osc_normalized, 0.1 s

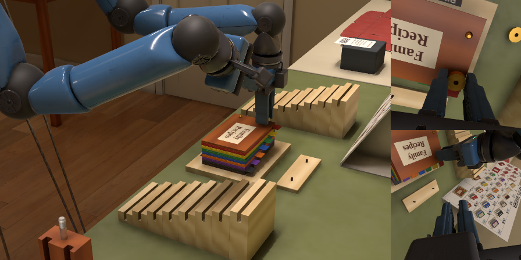R 590 -16 1068, 30 76 -58, 21 54 82, 10. L 603 173 911, 1 0 -100, 22 97 0, 25. Base. Camera 711 -1056 1476, -19 88 -44, 98 21 -1

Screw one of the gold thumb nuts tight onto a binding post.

[0.000, 0.000, 0.000, 0.000, 0.000, 0.000, 0.79, 0.000, 0.000, 0.000, 0.001, 0.010, -0.339, 0.69, 0.000, 0.000, 0.000]
